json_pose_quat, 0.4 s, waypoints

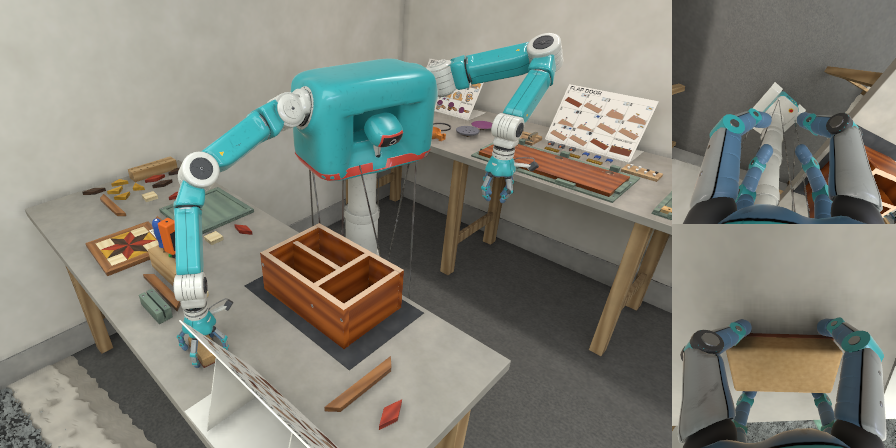R 296 -667 13, -1 0 -100, 82 -57 -1, 93, tips 0 -53 123, 53 0 123, 0 53 123, -53 0 123. L 380 242 274, 1 -1 -100, 100 -4 1, 42, tips 0 28 123, 27 0 123, 0 -27 123, -28 0 123. Base. Camera 1282 -779 967, -75 40 -52, 47 88 -2
{"right": {"position": [0.296, -0.667, 0.013], "rotation": [0.002, -0.887, -0.461, 0.004], "gripper": 0.093, "thumb": [0.000, -0.053, 0.123], "index": [0.053, 0.000, 0.123], "middle": [0.000, 0.053, 0.123], "ring": [-0.053, 0.000, 0.123]}, "left": {"position": [0.380, 0.242, 0.274], "rotation": [0.006, 0.721, 0.693, 0.002], "gripper": 0.042, "thumb": [0.000, 0.028, 0.123], "index": [0.027, 0.000, 0.123], "middle": [0.000, -0.027, 0.123], "ring": [-0.028, 0.000, 0.123]}, "base": [0.000, 0.000, 0.000]}

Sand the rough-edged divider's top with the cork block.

{"right": {"position": [0.300, -0.647, 0.090], "rotation": [0.000, -0.885, -0.465, 0.004], "gripper": 0.092, "thumb": [0.000, -0.054, 0.123]}, "left": {"thumb": [0.000, 0.027, 0.123]}}
